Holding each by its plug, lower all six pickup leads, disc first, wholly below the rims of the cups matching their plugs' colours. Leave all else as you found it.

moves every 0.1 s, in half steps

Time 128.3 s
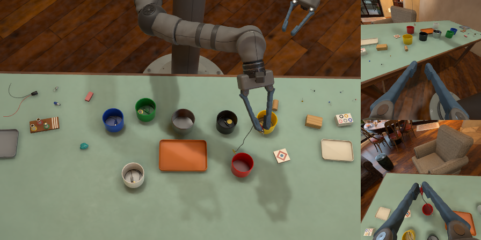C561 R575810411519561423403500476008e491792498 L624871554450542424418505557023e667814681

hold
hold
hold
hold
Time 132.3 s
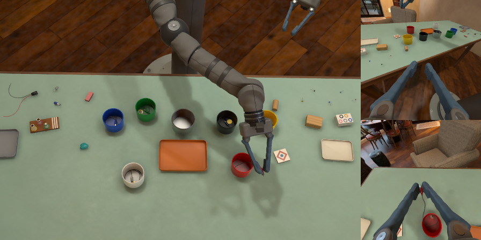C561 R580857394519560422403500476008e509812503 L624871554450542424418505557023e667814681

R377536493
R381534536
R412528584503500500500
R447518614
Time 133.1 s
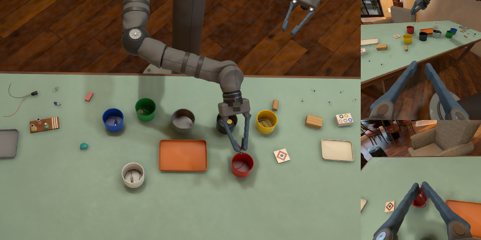C561 R569863419519561423403500475008e477818498 L624871554450542424418505557023e667815681

R605500496503500500500
R588502460
R554512434
R520522424
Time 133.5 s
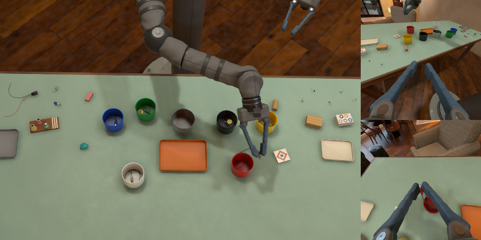C561 R583864412519562424403500476008e495817500 L624871554450542424418505557023e667814681

R486530431
R464532449
R454536477500500500500
R453538499e452510492
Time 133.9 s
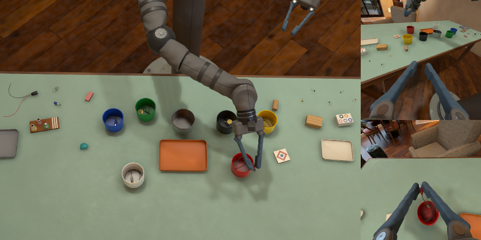C561 R577870404519562424403500476008e498819501 L624871554450542424418505557023e667814681

R464544520503500500500
R472550529504500502500
R484560536507500502500
R494568541508500503500
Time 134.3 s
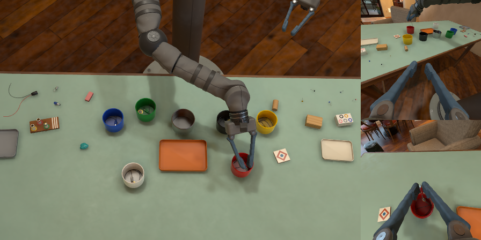C561 R573879410519564426403500476008e491822500 L624871554450542424418505557023e667814681

R498570540510500502500
R501568534
R502560526507500502500
R502554517
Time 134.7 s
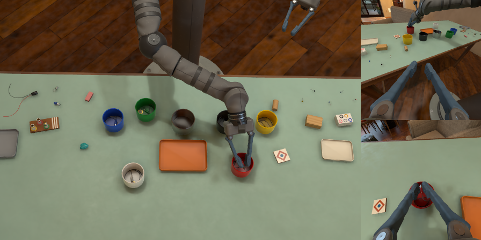C561 R573891415518568429403500476008e490827501 L624871554450542424418505557023e667814681

R501538510
R500528506
hold
hold
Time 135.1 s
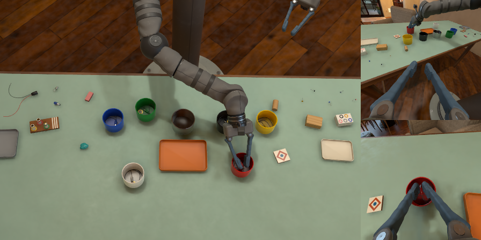C561 R573895416518568429403500476008e492830502 L624871554450542424418505557023e667814681

hold
R500500500500500500515
hold
hold
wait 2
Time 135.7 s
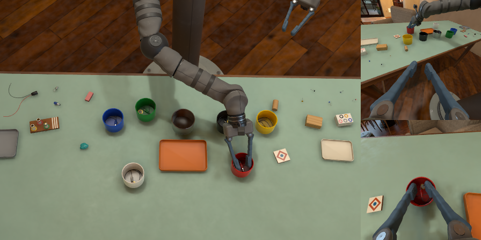C561 R573895416518568429403500476023e492830502 L624871554450542424418505557023e667814681

hold
hold
hold
R499498501
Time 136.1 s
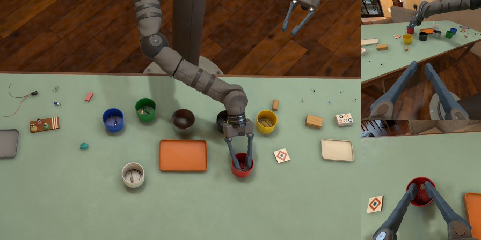C561 R573895416518568429403500476023e492830502 L624871554450542424418505557023e667814681

R498486507
R497472511
R496452517
R493438522
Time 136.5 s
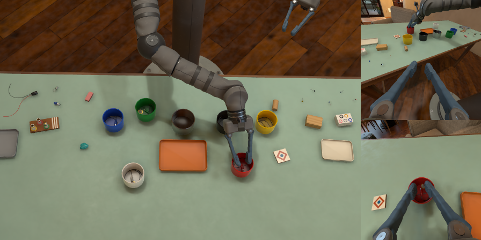C561 R573889418518568429403500476023e489828502 L624871554450542424418505557023e667814681

R493428525
R493432525
R496452517
R497478508
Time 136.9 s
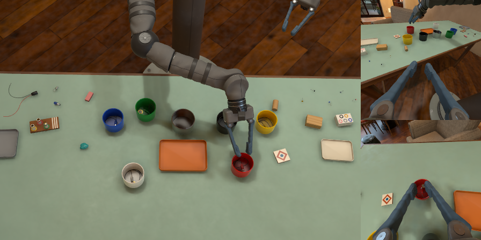C561 R572879422518568429403500476023e484824500 L624871554450542424418505557023e667814681

hold
hold
hold
hold
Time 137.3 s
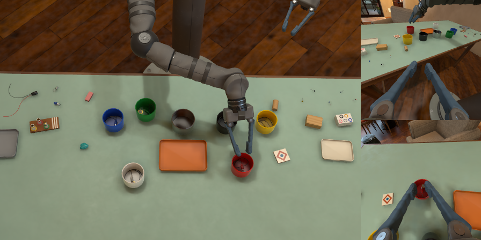C561 R572879422518568429403500476023e484823500 L624871554450542424418505557023e667814681

R500496503500500500540
R495480518500500500540
R491460538500500500540
R485440557500500500540e461470493
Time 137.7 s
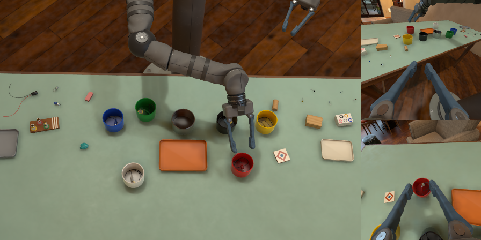C561 R571875426518568429403500476063e481822499 L624871554450542424418505557023e667814681

R482428569500500500540
R480424576500500500524
R480424576
R483434564
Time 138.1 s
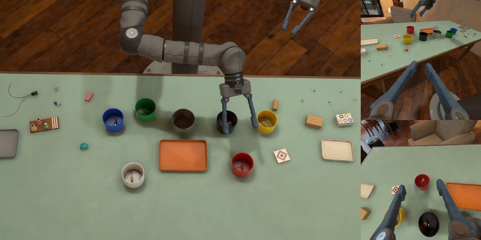C561 R568861439518568429403500475090e474817498 L624871554450542424418505557023e667815681

R487448550
R492470529
hold
hold
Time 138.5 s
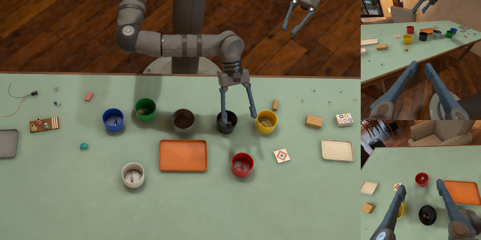C561 R566856444518568429403500476090e471814498 L624871554450542424418505557023e667814681

hold
hold
hold
hold
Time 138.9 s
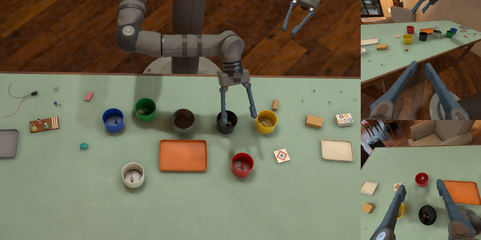C561 R566856444518568429403500476090e471814498 L624871554450542424418505557023e667814681

hold
hold
hold
hold
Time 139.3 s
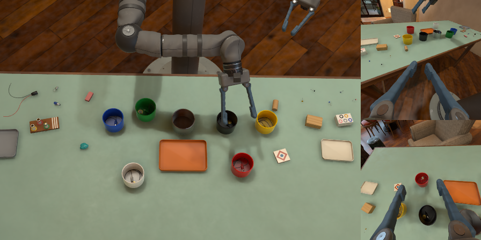C561 R566856444518568429403500476090e472814498 L624871554450542424418505557023e667814681

hold
hold
hold
hold
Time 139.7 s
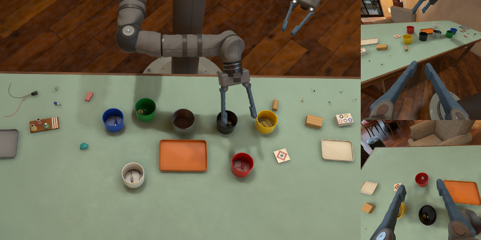C561 R566856444518568429403500476090e472814498 L624871554450542424418505557023e667814681

hold
hold
hold
hold
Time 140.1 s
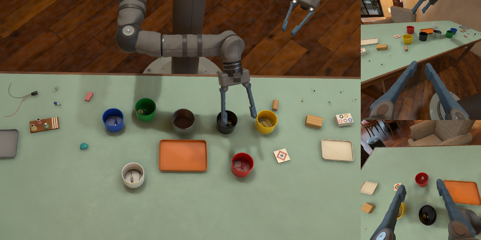C561 R566856444518568429403500476090e472814498 L624871554450542424418505557023e667814681

done
